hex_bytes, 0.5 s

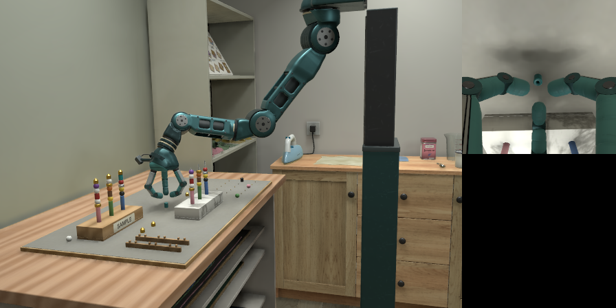R -219 359 1395, 1 100 1, 76 -1 65, 26, tips 0 -22 137, 18 10 136, -19 11 136. Base. Camera 405, 0 16 99, 100 3 0

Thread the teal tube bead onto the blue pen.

8067F186D800800800D42800800800800800800800800800800800800
